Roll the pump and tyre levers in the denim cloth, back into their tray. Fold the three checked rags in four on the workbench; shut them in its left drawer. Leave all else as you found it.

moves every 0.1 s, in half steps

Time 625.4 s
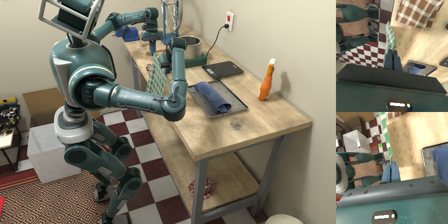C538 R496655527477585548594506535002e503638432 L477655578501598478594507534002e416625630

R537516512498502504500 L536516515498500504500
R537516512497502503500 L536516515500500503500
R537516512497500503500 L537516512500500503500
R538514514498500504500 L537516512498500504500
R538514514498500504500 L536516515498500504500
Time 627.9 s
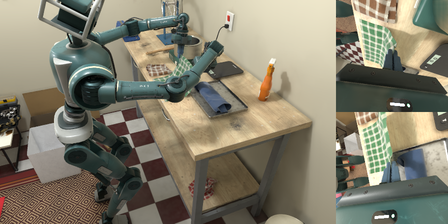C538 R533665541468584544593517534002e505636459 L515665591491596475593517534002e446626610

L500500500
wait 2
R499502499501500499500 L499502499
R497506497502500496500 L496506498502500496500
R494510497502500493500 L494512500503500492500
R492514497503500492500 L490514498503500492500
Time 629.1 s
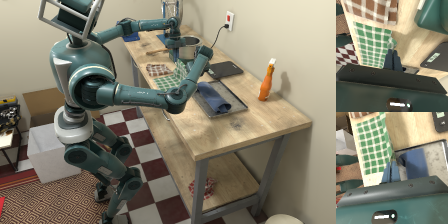C538 R527669539483585550594498534002e504641446 L509669589508598481594499534002e433629621

R476502490506500483500 L475500491506500483500
R478504491505500485500 L476504492505500485500
R478504491506500486500 L476504492503500486500
R476506490505500487500 L476504490505500487500
R476508490503500489500 L476506490506500489500
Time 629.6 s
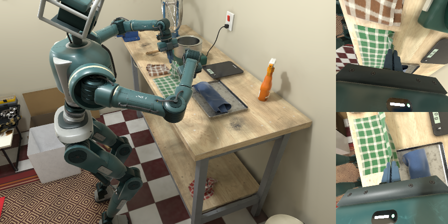C538 R520670536496584555593483534002e503644436 L502670587523596486593483534002e423630627

R478508491503500489500 L476508492504500490500
R476508492503500489500 L476510492503500489500
R476510492503500489500 L475510491503500489500
R478512491504500490500 L476510492504500490500
R480514491504500490500 L479512492504500490500
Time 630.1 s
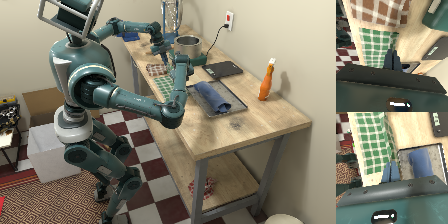C538 R514673534504581558590472533002e501646430 L495673584533594490590472533002e415632631

R480514491503500489500 L479514492504500490500
R482514493502500490500 L479514492503500492500
R483514494502500493500 L480514494502500493500
R485516493502500493500 L483514494503500492500
R485516493503500492500 L482516495503500492500
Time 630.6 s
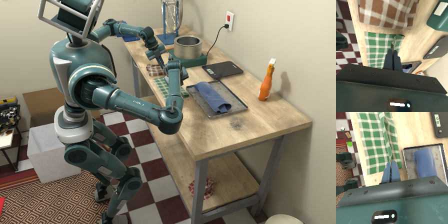C538 R509676532510579560588464532002e499648425 L491676583540591492588465532002e409634633

R485516493503500492500 L483516494502500493500
R486516494502500493500 L483516494503500494500
R486518494502500493500 L483516494504500493500
R486516494503500492500 L485516495503500492500
R486516494 L485516495
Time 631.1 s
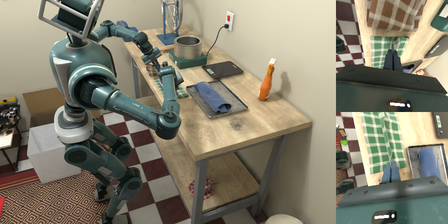C538 R504681530517576562584456531002e497651422 L486681581547588495585457531002e404636634

R489516494500500497500e497502491 L486516494500500497500
R489516494500500497500 L487516495
R487516495 L486516497501500499500
R487518495501500499500 L487516495501500499500
R490518496500500497500 L487516495501500499500
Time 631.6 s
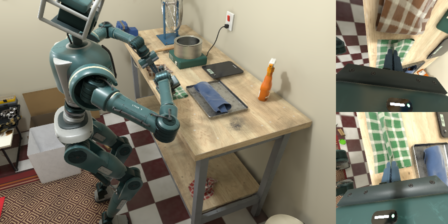C538 R501686529518575563583454531002e496653420 L482686579549587496584455531002e401638634

R492516494500500497500 L489514497501500499500
R490514496 L490514498500500497500
R494510497 L493510498
R499506499 L496506498
R499504499
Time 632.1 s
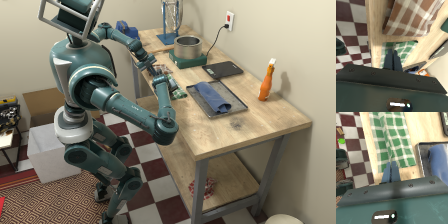C538 R499689528519575563583453531002e494655419 L480689579550586496583454531002e399639634

hold
hold
hold
R499502499500500497500 L497502500501500499500
R499504499 L497504500
R497508497502500496500 L496508498502500496500
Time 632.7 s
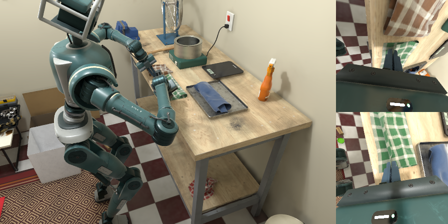C538 R499690528520575564582452531002e494655419 L479690578550586496583453530002e399640634

R496510498502500496500 L496510498502500496500
R496508498 L496508498502500496500
R497504500500502497500 L497504500
R499502499 L497502500
hold
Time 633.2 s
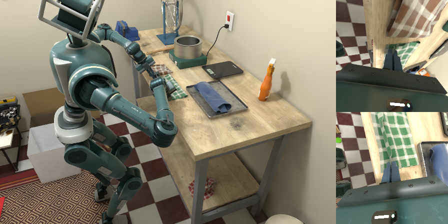C538 R498691528522574564581450530002e493657418 L478691578553585497582450530002e398640634

hold
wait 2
R501500499500500500514 L500500500500500500514
Le501492501
R500500500 L499500501
hold
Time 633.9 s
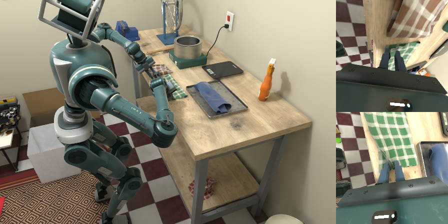C538 R498691528522573564581450529016e493657418 L478691578553585497582450530016e398639635

hold
R497502500
R496502498 L499498499
hold
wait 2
R497500500 L497500500
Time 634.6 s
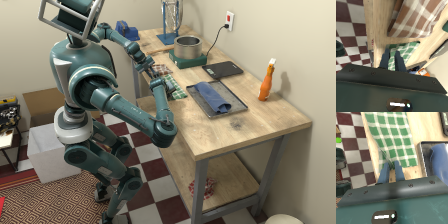C538 R497691528522573564581450529016e493657418 L478691578553585497582450530016e397639635

R496500496 L494498500
R493496493 L490496498
R490494490 L487492498
R488492487 L484492498
R488490487 L484490498
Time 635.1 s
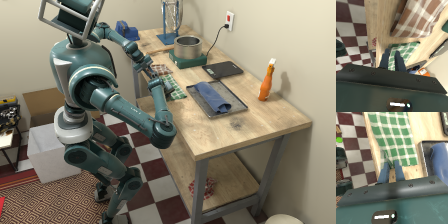C538 R496690526522574564581450530016e493656416 L475690578553585497581450530016e395639635

R489488486 L484488498
R490488484 L486488500
R490484481498500504500 L484486501498500504500
R491480479497500508500 L484482501497500508500
R492478477497498511500 L486480503497500511500
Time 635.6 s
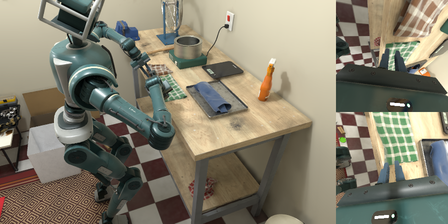C538 R492686521521574563582452530016e491653412 L471686578551586496582452530016e392637635

R493478479497498511500 L487478501497500511500
R495478480496500510500 L490478501497500511500
R495480483496500510500 L490480501496500510500
R497486486498500507500e496480487 L493486501
R499492490498500504500 L496492501498500504500
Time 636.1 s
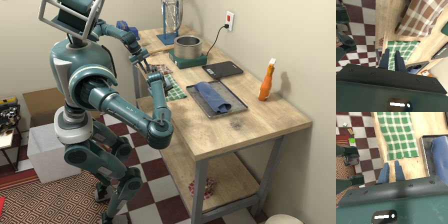C538 R491681516513578561586461532016e490647407 L468681578543590493587461532016e391634635

R499496496 L497496500
hold
hold
hold
R500500489497502503500 L504500496501504501524
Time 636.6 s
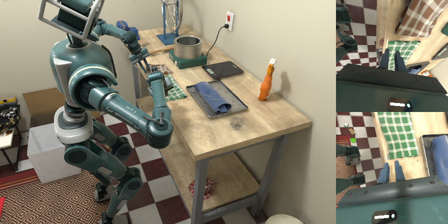C538 R491680515512579560587462532016e490647407 L467680578541591493587463532016e392634635

R502500473493504504500 L509500492503508503500
R505498451486506505500 L514498486506516503500
R507498429477510508500 L520496481508522503500
R509498414473512509500 L525494476508528506500
R508498407471512511500 L527494474508530506500
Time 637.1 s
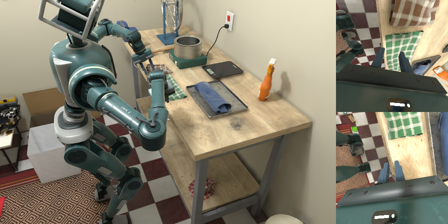C538 R492680499511588546591473531016e485641399 L472679574536593491593465514040e401634634

R506498403469514511500 L529494472510532504500
R503502402469514511500 L527496471511532506500
R498512405471512511500 L529494472510532507500
R492522408476510509500 L527494474510532507500e556488480
R485528409476510509500 L526496472511530506500e554484481
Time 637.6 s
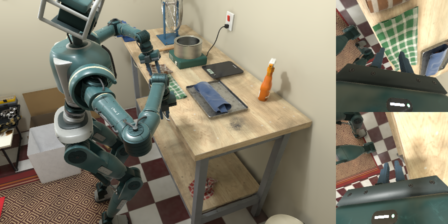C538 R492683471505598518597490524016e474636388 L480677565527596491594472479040e417632630

R481532413477510508500 L526498472510530504500
R480532419479508507500 L526498472508532506500
R483528428481508507500 L526500472510532507500
R488520447486506505500 L528504465510532507500
R494512467491504503500 L529506461511532506500
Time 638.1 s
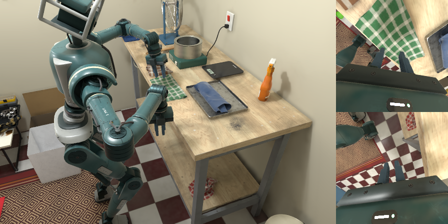C538 R488689453500600502598499518016e462632381 L487677557519598493585480452040e432630622

R497504486496502501500 L529508461511530506500
L528512460510530504500
R500500500 L528514460508532506500
L526514458510532507500
L528514457511530506500
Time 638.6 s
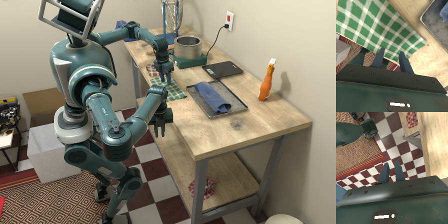C538 R487690451500600500599500517016e461632380 L495681545511599499565492425040e446630609

L526512458510530504500
L526512458508532506500
L528512460508532506500
L526512461510528504500
L522512468510524504500
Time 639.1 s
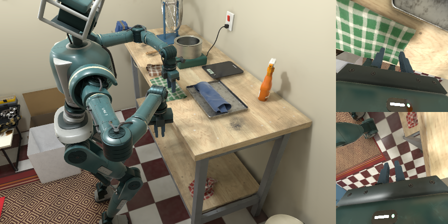C538 R487690451500600500599500517016e461632380 L503685534506600506542503409040e457630595

L516508476506518503500
L509504486501512501500
L503502494
hold
hold
L501502499
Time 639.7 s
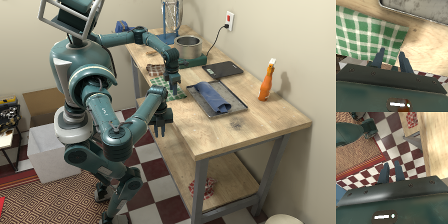C538 R487690451500600500599500517016e461632380 L504686531505600507535505406040e459630589

L503506497
L506512494
L507518493501500501500
L507522493
L509522495
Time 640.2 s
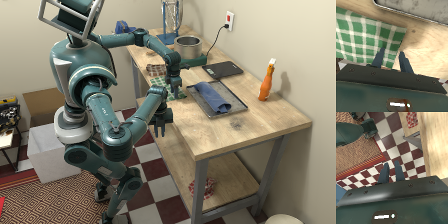C538 R487690451500600500599500517016e461632380 L506690529504600508534506406040e460632587

L507520496
L503516497
L499510499
L500506500
hold
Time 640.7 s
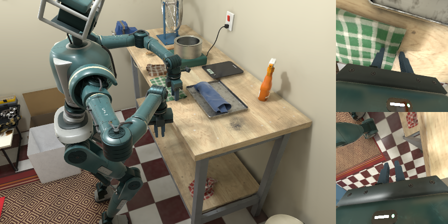C538 R487690451500600500599500517016e461632380 L507693529504600508535506406040e461634586

hold
hold
L500502500
L500506500
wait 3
L499502501
L499506501
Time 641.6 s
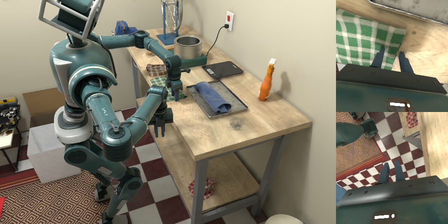C538 R487690451500600500599500517016e461632380 L507694529504600508535506406040e461634586

hold
hold
L500506500501500501495
hold
hold
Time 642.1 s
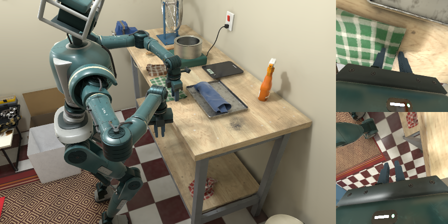C538 R487690451500600500599500517016e461632380 L507694529505600507535505406035e461634586

L498506504501500499495
hold
L498504504501500501495
hold
L500504503501500501495
